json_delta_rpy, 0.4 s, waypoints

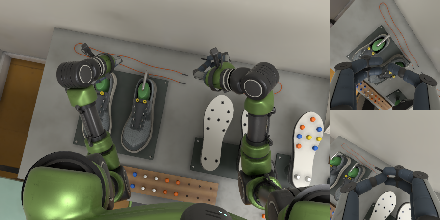R 463 -27 373, 55 26 -80, 52 -85 8, 0, tips 0 -4 128, 12 5 131, -12 4 130. L 416 298 263, 8 9 -99, 67 -74 -2, 10, tips 0 14 129, 12 -13 131, -12 -13 131. Base. Camera 160 50 1452, 13 3 -99, 12 -99 -1

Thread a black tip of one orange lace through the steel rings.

{"right": {"position": {"x": -0.7, "y": 2.9, "z": 125.7}, "rotation": {"roll": 16.4, "pitch": -9.0, "yaw": 3.7}, "thumb": {"thumb_x": 0.0, "thumb_y": 1.6, "thumb_z": -0.6}, "index": {"index_x": 0.0, "index_y": -2.9, "index_z": -2.2}, "middle": {"middle_x": 0.0, "middle_y": -1.6, "middle_z": -1.6}}, "left": {"position": {"x": 0.2, "y": 0.1, "z": -0.1}, "grip": 0.09, "thumb": {"thumb_x": 0.0, "thumb_y": 0.2, "thumb_z": 0.1}, "index": {"index_x": 0.0, "index_y": -0.3, "index_z": 0.2}, "middle": {"middle_x": 0.0, "middle_y": -0.3, "middle_z": 0.2}}}
